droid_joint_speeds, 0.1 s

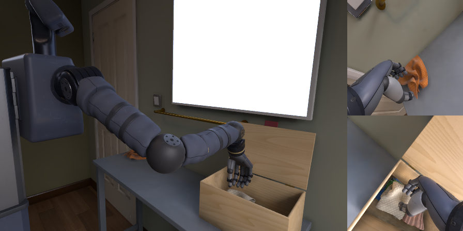R joints 10 61 -4 83 60 -71 1, 477 -542 132, -27 2 -96, 96 -9 -27, 28, tips 15 27 123, 21 70 125, 4 71 125, -13 70 122, -28 72 109. L joints 81 56 -106 101 48 -34 48, 580 241 153, 6 -2 -100, -94 34 -7, 51, tips 15 -13 125, 21 -80 125, 4 -80 125, -13 -81 121, -28 -82 109. Torso joints 799. Camera -224 -815 506, 77 62 -15, 63 -77 1

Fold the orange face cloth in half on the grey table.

[-0.17, 0.04, 0.08, 0.16, 0.01, 0.02, 0.10, 0.74, 0.000, 0.068, -0.011, 0.000, -0.037, -0.001, 0.003, -0.011, -0.001, 0.000, 0.000, 0.000, 0.000, 0.000, 0.000, 0.00, 0.00, 0.00, 0.00, 0.00, 0.00, 0.00, 0.46, 0.000, 0.000, 0.000, 0.000, 0.000, 0.000, 0.000, 0.000, 0.000, 0.000, 0.000, 0.000, 0.000, 0.000, 0.000, 0.000]
